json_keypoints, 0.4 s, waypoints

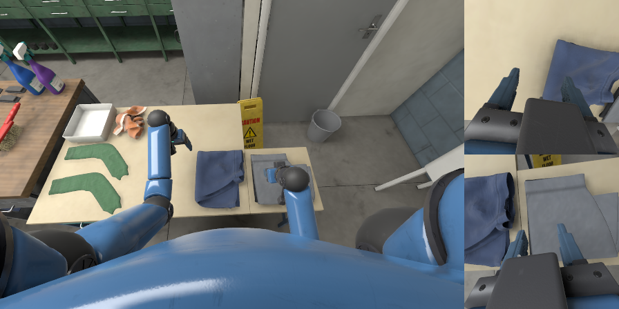R 386 -190 992, 50 4 -87, 7 -100 0, 50. L 550 204 943, 5 -13 -99, 0 -99 13, 70. Base. Camera 94 -4 1685, 48 -3 -88, -6 -100 0
{"right": {"points": [326.5, -194.2, 1095.7, 383.6, -154.8, 991.7, 388.7, -224.6, 991.6]}, "left": {"points": [544.2, 220.0, 1062.2, 550.0, 159.2, 949.5, 550.3, 248.8, 937.4]}, "base": [0.0, 0.0, 0.000]}

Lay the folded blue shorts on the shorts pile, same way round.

{"right": {"points": [327.2, -194.0, 1095.5, 384.2, -154.7, 991.4, 389.3, -224.5, 991.4]}, "left": {"points": [543.8, 196.7, 1061.3, 549.5, 135.7, 948.6, 549.7, 225.3, 936.5]}, "base": [0.5, 21.4, 0.000]}
